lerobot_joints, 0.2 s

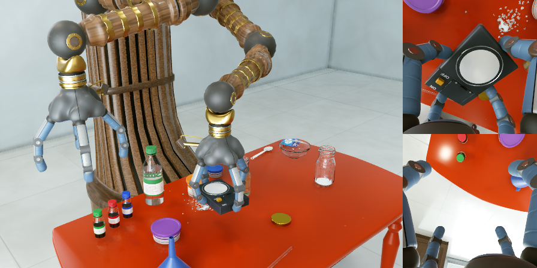R joints -19 93 100 109 -89 -80 -72, 560 -541 275, 0 1 -100, 95 -32 0, 170, tips 0 -94 179, 95 0 179, 0 95 179, -95 1 179. L joints -7 67 -84 60 67 -84 58, 688 -211 108, 0 0 -100, -99 15 0, 136, tips 0 77 179, 54 0 178, 0 -79 178, -55 -1 178. Torso joints 92. Camera 1439 -895 689, -72 59 -37, 64 77 -2
{"right_j1.pos": -19.0, "right_j2.pos": 92.5, "right_j3.pos": 99.5, "right_j4.pos": 109.4, "right_j5.pos": -88.9, "right_j6.pos": -80.4, "right_j7.pos": -71.5, "right_grip.pos": 87, "right_thumb_x.pos": 0.0, "right_thumb_y.pos": -94.3, "right_thumb_z.pos": 179.0, "right_index_x.pos": 94.6, "right_index_y.pos": -0.1, "right_index_z.pos": 179.0, "right_middle_x.pos": 0.2, "right_middle_y.pos": 94.9, "right_middle_z.pos": 179.1, "right_ring_x.pos": -94.6, "right_ring_y.pos": 0.5, "right_ring_z.pos": 179.2, "left_j1.pos": -6.9, "left_j2.pos": 67.5, "left_j3.pos": -83.6, "left_j4.pos": 59.9, "left_j5.pos": 67.1, "left_j6.pos": -84.0, "left_j7.pos": 58.1, "left_grip.pos": 69, "left_thumb_x.pos": 0.0, "left_thumb_y.pos": 76.6, "left_thumb_z.pos": 178.6, "left_index_x.pos": 54.0, "left_index_y.pos": -0.5, "left_index_z.pos": 178.4, "left_middle_x.pos": 0.1, "left_middle_y.pos": -78.6, "left_middle_z.pos": 178.5, "left_ring_x.pos": -55.2, "left_ring_y.pos": -0.5, "left_ring_z.pos": 178.4, "t1.pos": 92.2}

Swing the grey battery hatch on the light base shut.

{"right_j1.pos": -18.9, "right_j2.pos": 92.5, "right_j3.pos": 99.5, "right_j4.pos": 109.4, "right_j5.pos": -88.9, "right_j6.pos": -80.4, "right_j7.pos": -71.6, "right_grip.pos": 87, "right_thumb_x.pos": 0.0, "right_thumb_y.pos": -94.9, "right_thumb_z.pos": 179.0, "right_index_x.pos": 94.9, "right_index_y.pos": 0.0, "right_index_z.pos": 178.9, "right_middle_x.pos": 0.3, "right_middle_y.pos": 94.8, "right_middle_z.pos": 179.1, "right_ring_x.pos": -94.5, "right_ring_y.pos": 0.5, "right_ring_z.pos": 179.3, "left_j1.pos": -7.2, "left_j2.pos": 66.8, "left_j3.pos": -83.7, "left_j4.pos": 59.0, "left_j5.pos": 66.5, "left_j6.pos": -83.2, "left_j7.pos": 57.6, "left_grip.pos": 62, "left_thumb_x.pos": 0.0, "left_thumb_y.pos": 55.2, "left_thumb_z.pos": 176.7, "left_index_x.pos": 25.0, "left_index_y.pos": -1.3, "left_index_z.pos": 168.4, "left_middle_x.pos": 0.1, "left_middle_y.pos": -45.5, "left_middle_z.pos": 174.5, "left_ring_x.pos": -25.2, "left_ring_y.pos": -1.3, "left_ring_z.pos": 168.4, "t1.pos": 91.9}
